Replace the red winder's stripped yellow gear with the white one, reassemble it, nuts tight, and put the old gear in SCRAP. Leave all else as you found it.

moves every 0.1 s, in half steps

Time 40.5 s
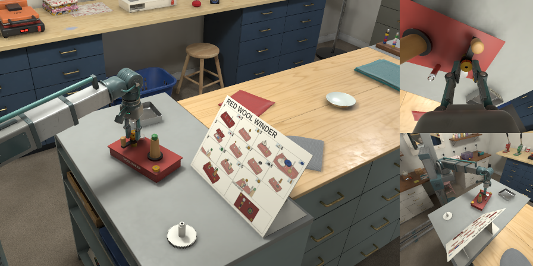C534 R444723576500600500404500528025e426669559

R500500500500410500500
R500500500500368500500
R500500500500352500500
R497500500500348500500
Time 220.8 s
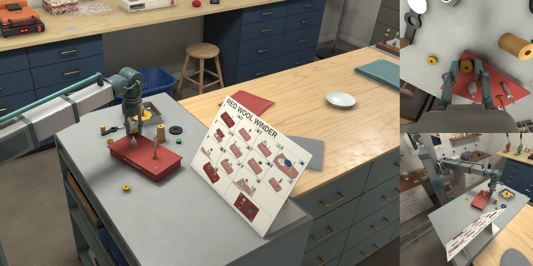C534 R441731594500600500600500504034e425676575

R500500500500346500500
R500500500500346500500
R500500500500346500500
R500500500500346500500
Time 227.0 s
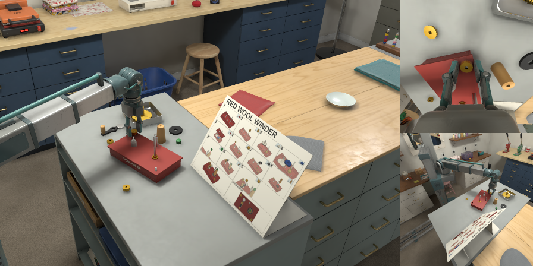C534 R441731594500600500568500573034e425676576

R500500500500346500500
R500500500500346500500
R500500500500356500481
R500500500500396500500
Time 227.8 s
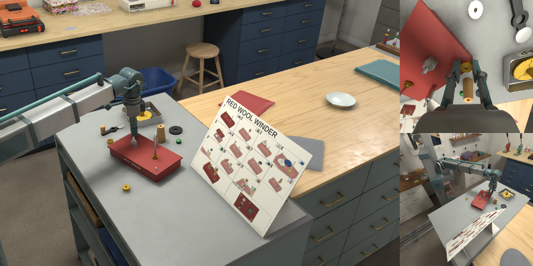C534 R441731594500600500485500599024e425676576

R500500500500648500500
R500500500500652500500
R500500500500654500500
R500500500500654500500
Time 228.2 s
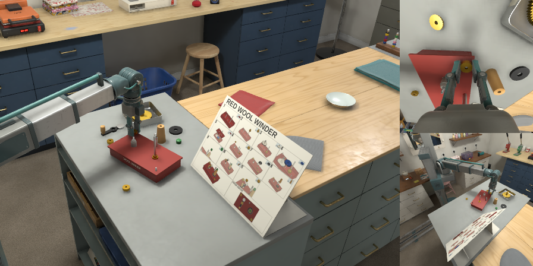C534 R441731594500600500566500575024e425676576

R500500500500654500500
R500500500500654500500
R500500500500654500500
R500500500500654500500
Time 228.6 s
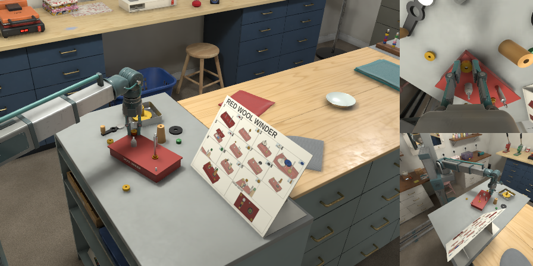C534 R441731594500600500600500496024e425676576

R500500500500652500500
R500500500500652500500
R500500500500654500500
R500500500500654500500
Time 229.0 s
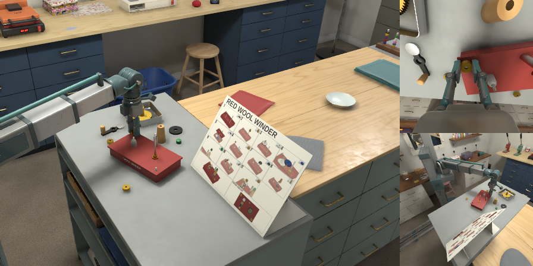C534 R441731594500600500560500420024e425676576

R500500500500654500500
R500500500500654500500
R500500500500654500500
R500500500500654500500
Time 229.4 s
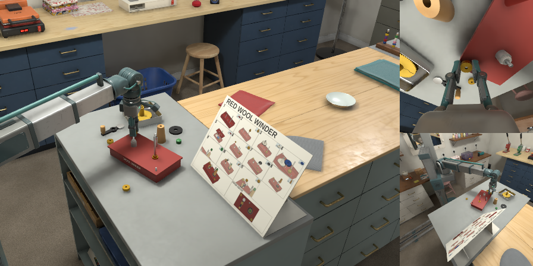C534 R441731594500600500476500403024e425676576

R500500500500654500500
R500500500500654500500
R500500500500654500500
R500500500500654500500
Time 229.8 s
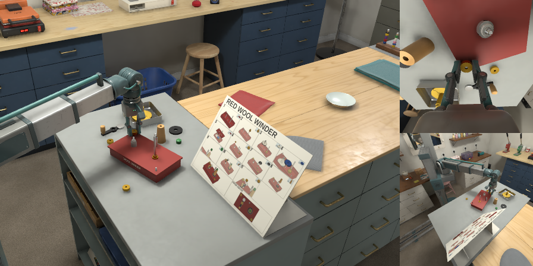C534 R441731594500600500409500458024e425676576

R500500500500646500500
R500500500500604500500
R500500500500556500500
hold
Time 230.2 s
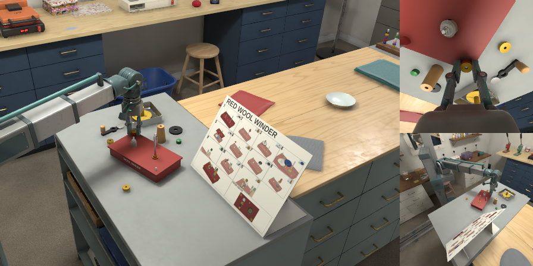C534 R441731594500600500403500523024e425676576

hold
hold
hold
R500500500500500500510
R500500500500490500500
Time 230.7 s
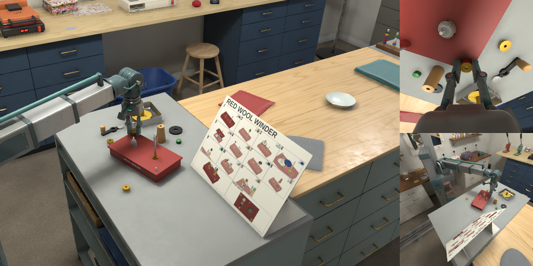C534 R441731594500600500403500525024e425676576

R500500500500450500500
R500500500500404500500
R500500500500368500500
R500500500500352500500
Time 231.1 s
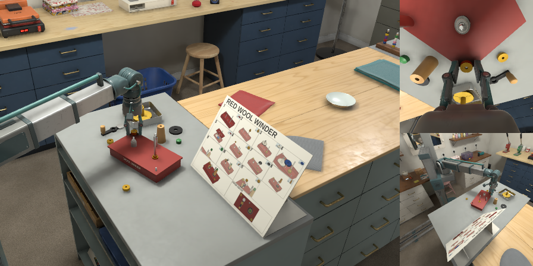C534 R441731594500600500402500482034e425676576

R500500500500348500500
R500500500500346500500
R500500500500346500500
R500500500500346500500
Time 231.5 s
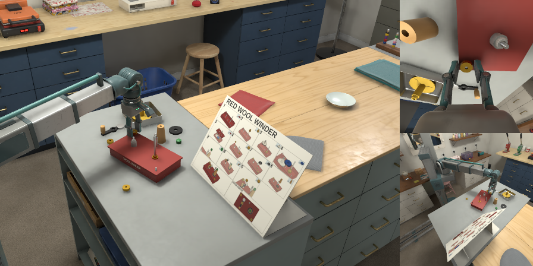C534 R441731594500600500452500412034e425676576

R500500500499348502500
R500500500499348502500
R500500500500346500500
R500500500500346500500
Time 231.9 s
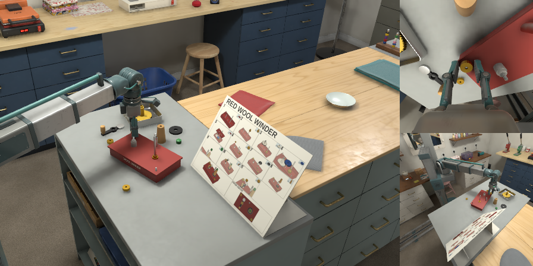C534 R441731594500600500538500407034e425676576

R500500500500346500500
R500500500500346500500
R500500500500346500500
R500500500500346500500
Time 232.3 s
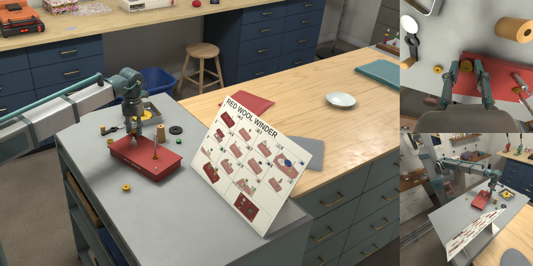C534 R441731594500600500596500471034e425676576

R500500500500348500500
R500500500500348500500
R500500500500346500500
R500500500500346500500
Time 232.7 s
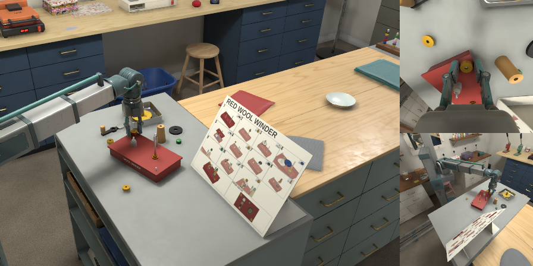C534 R441731594500600500583500556034e425676576

R500500500500346500500
R500500500500346500500
R500500500500346500500
R500500500500354500481
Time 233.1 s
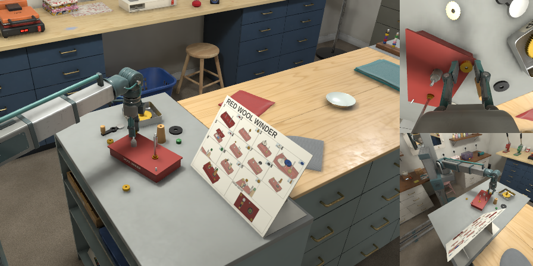C534 R441731594500600500508500600034e425676576

R500500500500398500500
R500500500500454500500
R500500500500530500500
R500500500500590500500
